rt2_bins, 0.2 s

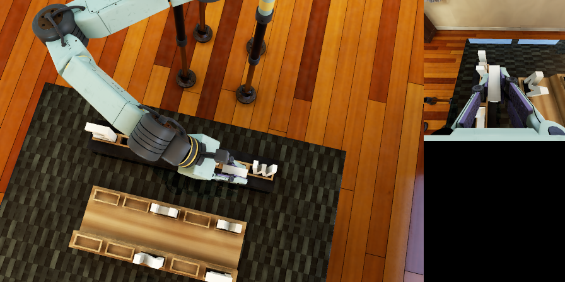R 637 178 877, -3 71 -71, 100 4 0, 17. Base. Camera 784 156 1745, -23 -6 -97, -27 96 1

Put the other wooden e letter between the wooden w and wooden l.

0 127 128 128 128 128 128 255 128 128 128
